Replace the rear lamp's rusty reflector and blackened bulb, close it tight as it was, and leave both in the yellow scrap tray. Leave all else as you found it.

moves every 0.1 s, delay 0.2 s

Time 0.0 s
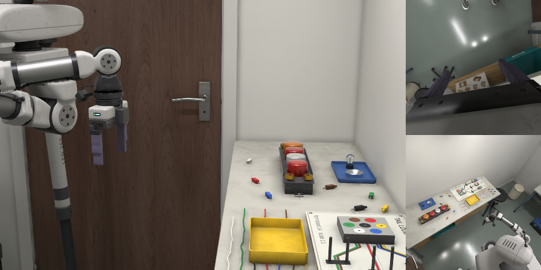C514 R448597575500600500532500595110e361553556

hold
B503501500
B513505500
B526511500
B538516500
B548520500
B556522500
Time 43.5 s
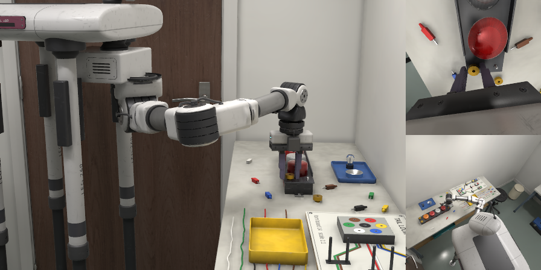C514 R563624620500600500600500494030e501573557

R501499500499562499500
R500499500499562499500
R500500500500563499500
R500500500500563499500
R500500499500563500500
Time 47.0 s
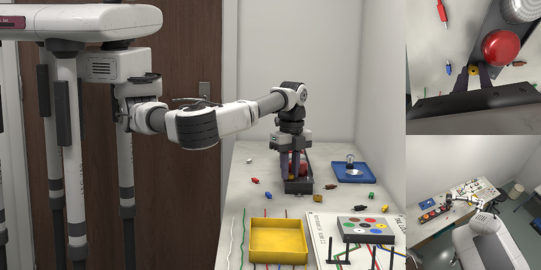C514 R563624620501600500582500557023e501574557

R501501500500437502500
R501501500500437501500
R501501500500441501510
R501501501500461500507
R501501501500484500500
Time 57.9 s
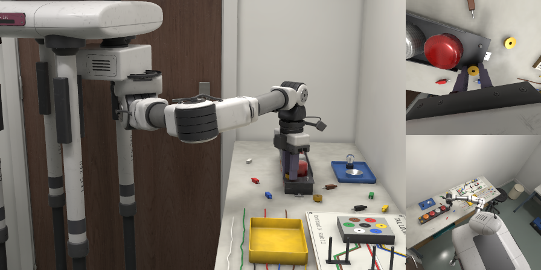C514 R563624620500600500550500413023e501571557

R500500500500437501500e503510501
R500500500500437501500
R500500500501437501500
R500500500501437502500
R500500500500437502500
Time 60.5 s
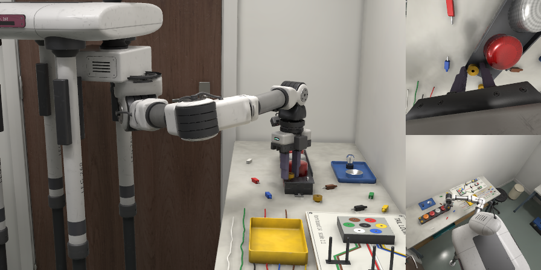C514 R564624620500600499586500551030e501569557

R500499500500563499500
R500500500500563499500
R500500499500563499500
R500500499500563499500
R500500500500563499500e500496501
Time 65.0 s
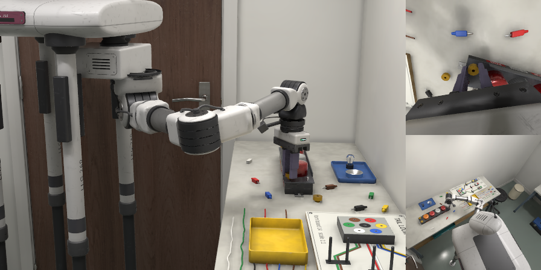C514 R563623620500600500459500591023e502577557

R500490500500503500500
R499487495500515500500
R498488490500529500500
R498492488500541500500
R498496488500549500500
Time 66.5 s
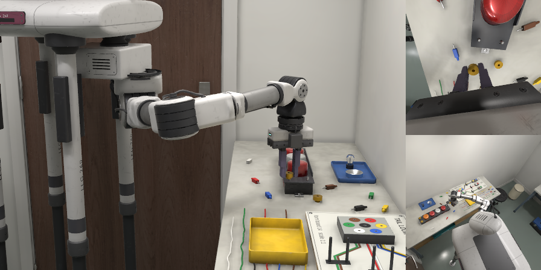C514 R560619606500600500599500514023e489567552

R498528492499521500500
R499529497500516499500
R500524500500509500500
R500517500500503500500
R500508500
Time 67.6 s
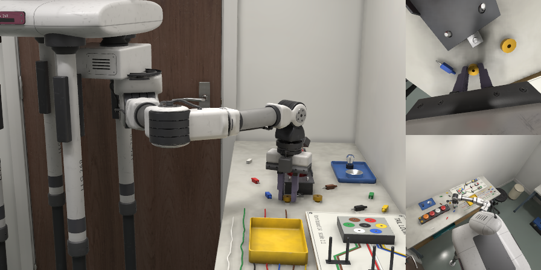C514 R559633601500600500591500459023e486572551

R500500500500500500513
hold
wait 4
R500495500500502500500
R500480500500507500500
R500467501500511500500
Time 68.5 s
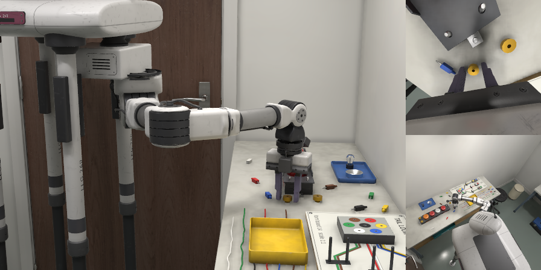C514 R559633601500600500591500459036e486572551

R501462504500512500500
R501466512500515500500
R503474527500523500500
R505482542500529500500
R506489551500532500500
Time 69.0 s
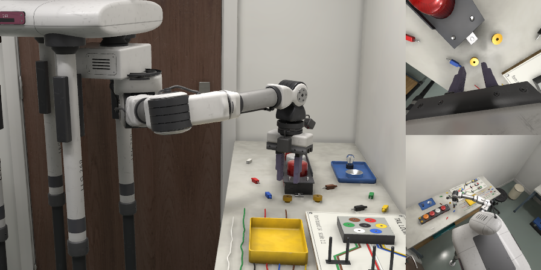C514 R559619603500600500582500443036e487564552

R506495554500533499500
R506498555500532499500
R507498556500531499500
R507498556500531500500
R506498555500532500500
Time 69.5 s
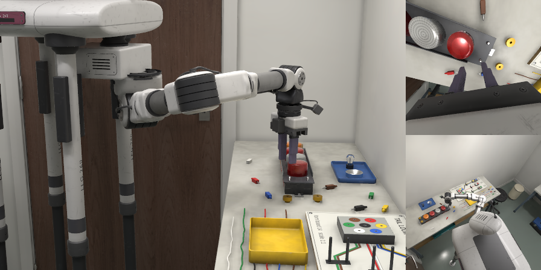C514 R562614628500600500541500409036e503554562

R506498555500532499500e537500533
R506498556500531499500e537505535
R506499556501531499500e534500539
R506498555500531499500e531497541
R505498555500532499500e531506542
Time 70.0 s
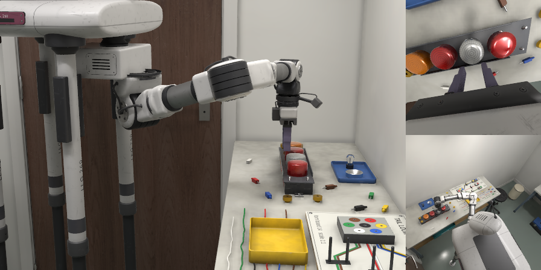C514 R566613657500600500487499401036e523551579

R506499555500532500500e528505545
R506499555501532500500
R506500554500533499500
R505504551500535499500
R505510543500535499500
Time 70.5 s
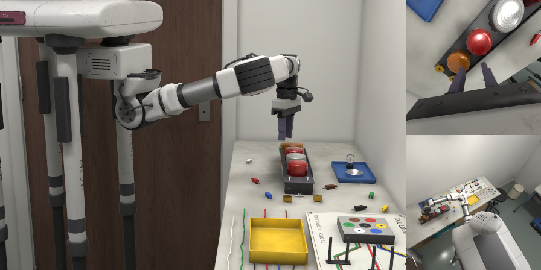C514 R569612685499600500436499423036e537550602

R504517529501531499500
R502518516501523499500
R501511506500512499500
R500504502
hold
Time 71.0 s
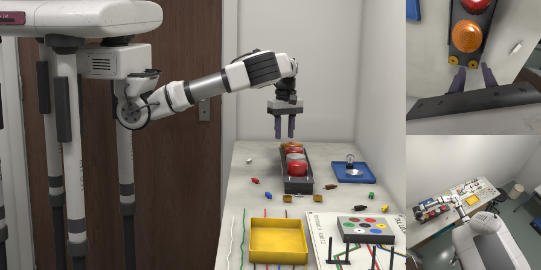C514 R571618704499600500405499468036e543550620

hold
hold
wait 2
R500507499501504500500
R500513498501507500500
R500516498
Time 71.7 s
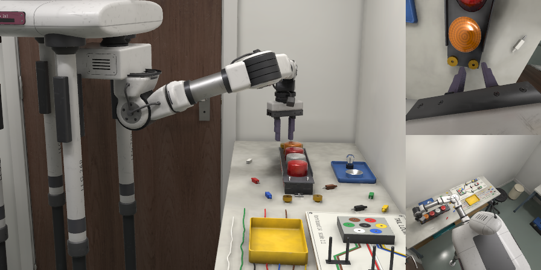C514 R571619704500600499404500471036e543550621

R500513500500502500464
R500508500
R500503500
hold
hold
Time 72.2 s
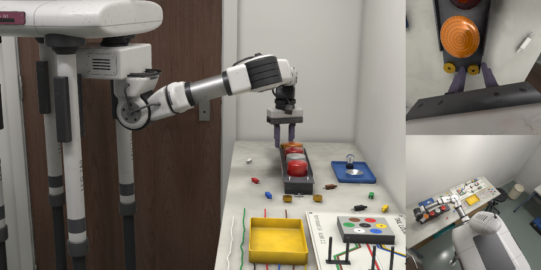C514 R571625704500600500403500477031e544552620

hold
R500500500500496500500
R500500500500475500500
R500500500500452501500
R500500500500440501500
R500500500499437501500
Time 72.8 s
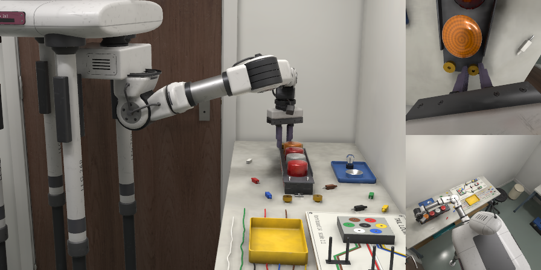C514 R571625704500600500406500465023e544553620

R500500500499437501500
R500500500499437501500
R500500500499437501500e503514499
R500500500500437501500
R499500501500437500500
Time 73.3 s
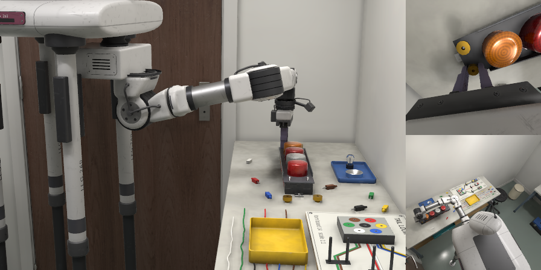C514 R571625704500600501488501401023e545559619

R499500501500437500500
R499500501500437501500
R499500501500436501500
R499500501500436501500
R499500501500437501500
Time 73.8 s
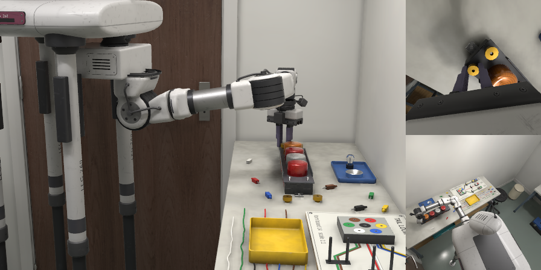C514 R572625703500600501584500445023e546564618

R499500501500437501500
R499500501499437501500
R499500501499437501500
R498500501499437501500
R498500501500436502500
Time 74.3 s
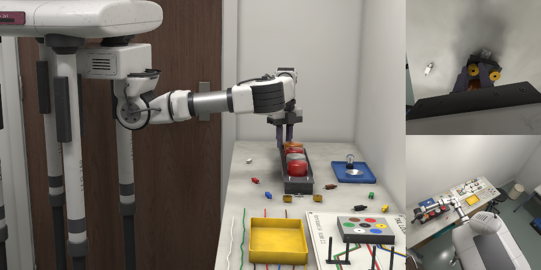C514 R572625703501600501591499541023e547567618

R498500501499436502500e501508501
R498501501499437501500
R498501501499437501500
R498501501499437501500
R498501501499440501510
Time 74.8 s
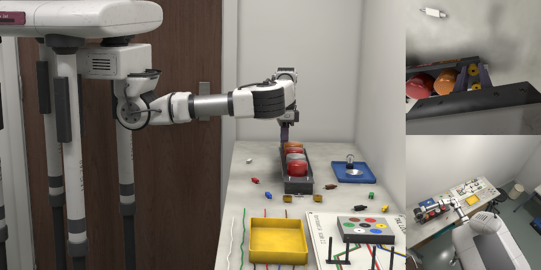C514 R572624703501600501492499600023e547571618

R498501501499461501507
R498501501499484501500
hold
R500500499
R500500499500500500500
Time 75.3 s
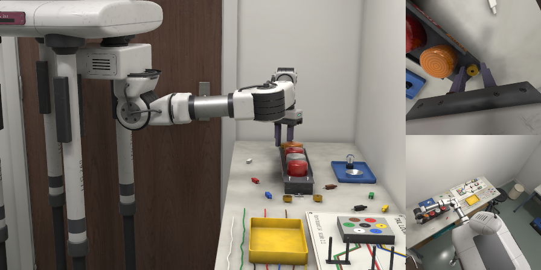C514 R571624704500600501423499564032e547572618

hold
hold
hold
R501500500500525499500
R501500500500550499500
R500499500500562499500e500499500
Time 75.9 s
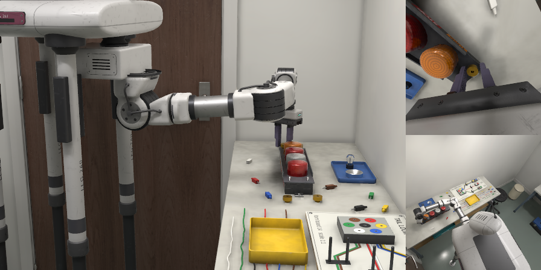C514 R571625704500600500423499564030e547572618

R500499500500562500500
R500500500501563499500
R501501500500563499500
R500500500500563499500
R500500500501563499500
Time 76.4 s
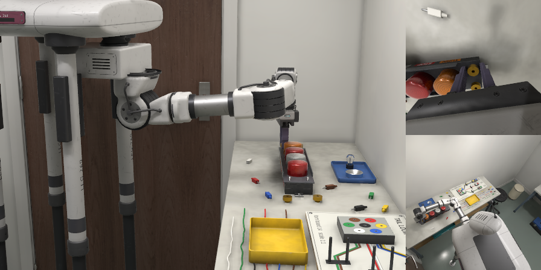C514 R572624704500600500500500600030e547570618

R500500500501563499500
R501500500500563499500
R501499500500563499500
R500500500501563499500
R500500500501563499500
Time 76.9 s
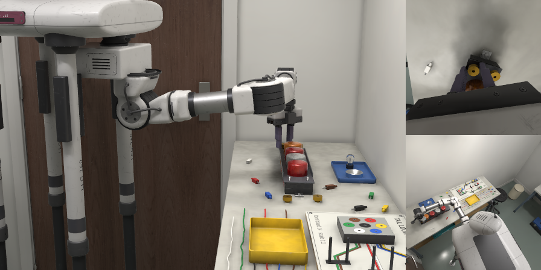C514 R572625704501600500594500533030e547567618

R500500500500563500500
R500500500500563500500
R500500500500563499500
R501499500500563499500
R501499500501563499500
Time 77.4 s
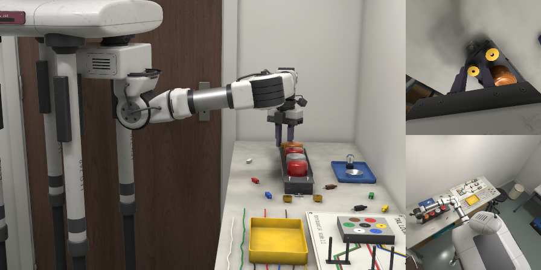C514 R572625704500600500579500438030e546563619

R500500500501563499500
R500500499500563499500
R500500500500563499500
R501499500500563499500
R500500500500563500500
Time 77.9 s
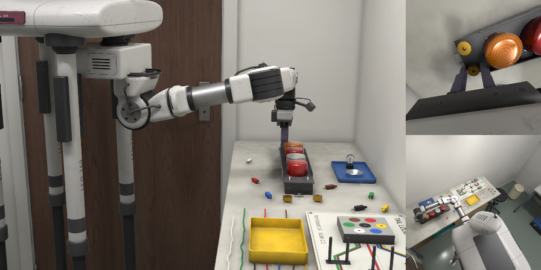C514 R572625703500600500468500405030e545558619

R500500500501559500470
R500500500501538499500
R500500500500511500500
R500500500499478501500
R502500501500453501500e503512498
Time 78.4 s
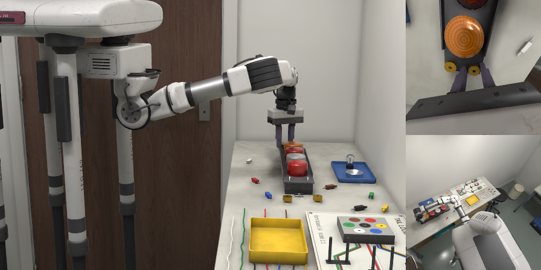C514 R572625704500600500404500471030e544553620

R501500501500439501500
R501500501500436501500
R501500501500435501500
R501500500499436501500
R501500500499436501500
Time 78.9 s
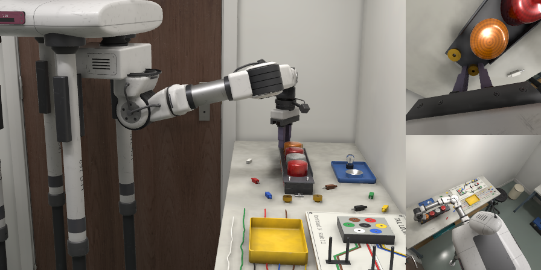C514 R572624703500600500446500416023e545557619

R501500500499436501500
R501500500499435501500e502512499
R501500500499435501500
R501500500499436501500
R501500500500437500500
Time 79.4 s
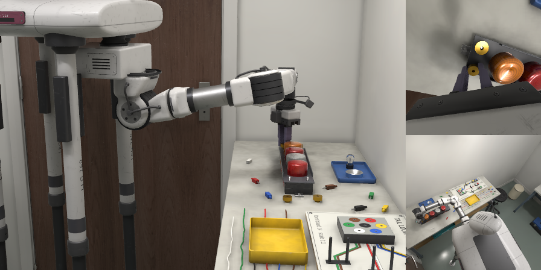C514 R572624704500600500552500415023e546562619

R501500500500437500500
R501500500500436501500
R501500500500436501500
R501500500499436501500
R501500500499437501500
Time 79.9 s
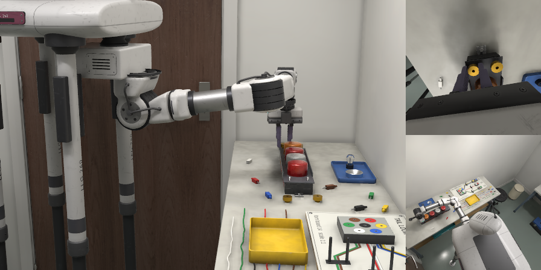C514 R572624704501600500599499510023e546566618

R502500500499437501500
R502500500500436501500e501510499
R502500500500436501500
R502500500499437501500
R502500500499437501500
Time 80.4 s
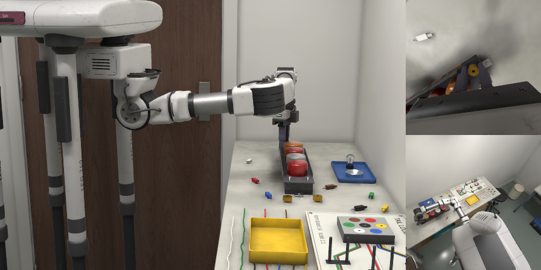C514 R572624704501600501535499594023e547569618

R502500501499436501500
R502500501500440500510
R502501501500461500507
R502501501500484500500
hold
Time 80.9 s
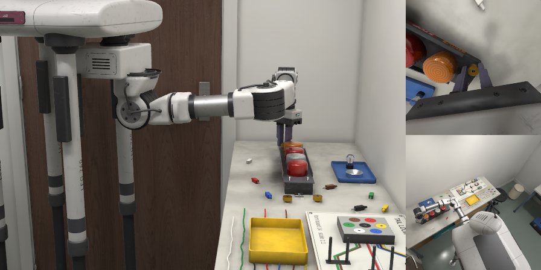C514 R572624703500600500432499574023e547572618

hold
R500500500
hold
hold
hold
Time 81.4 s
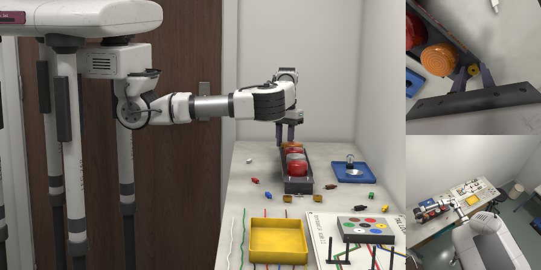C514 R572624704500600500423500563030e547572618

R500500500500524500500
R500500500500549499500
R500500500500562499500e500500500
R500500500500563499500
R500501500500563499500
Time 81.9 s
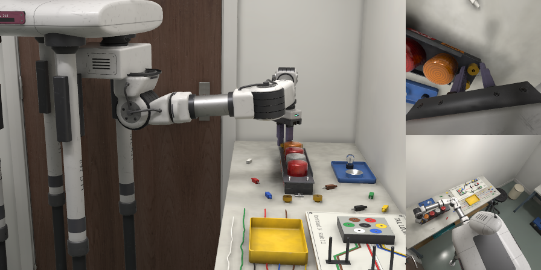C514 R572624704500600500456500590030e547571618

R500500500500563499500
R500500500501563499500
R500500500501563499500
R500500500501563499500
R500500500500563499500
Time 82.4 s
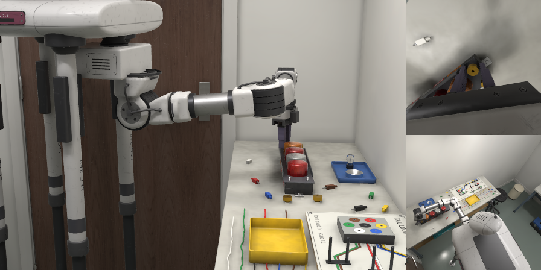C514 R572624704501600500562500579030e547569618

R500500500500563499500
R500500500501563499500
R500500500501563499500
R500500500500563500500
R500500500500563500500
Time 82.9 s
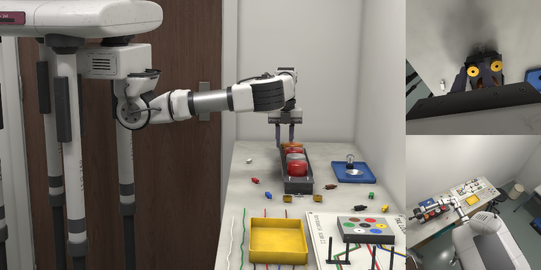C514 R572624704501600500598499479030e546566618

R501500500500563499500
R501500500500563499500
R500500500501563499500
R500500500501563499500
R500499499500563499500
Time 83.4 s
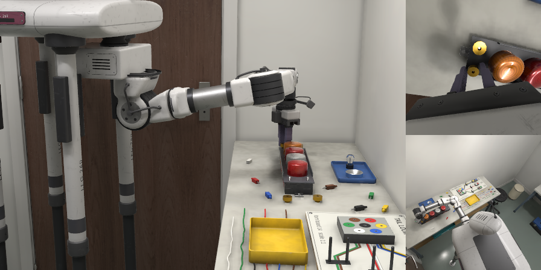C514 R572625704500600500524500403030e546562619

R500500500500563499500
R500500500500563499500
R500500500500563500500
R500499500501559500470e498492501
R500500500500538499500
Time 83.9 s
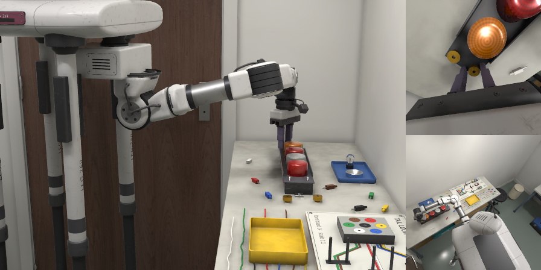C514 R572625703500600500424500436030e545556620

R500500500500511500500
R500500501500478500500
R502500501500453500500
R501500501500439501500
R501500500500436501500
